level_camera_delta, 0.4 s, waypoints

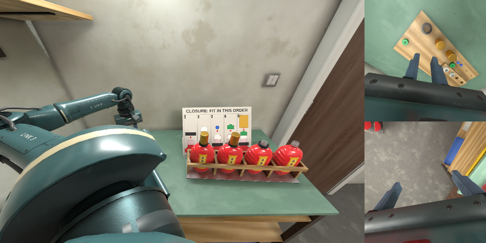R 455 242 -142, 0 100 0, -56 0 83, 110. L -247 386 481, 0 100 0, -85 0 -53, 25. Base. Head 56 32. Camera 585, 0 54 84, 100 0 0

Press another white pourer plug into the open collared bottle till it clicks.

R500500500 L407544511500504501500 B500500500
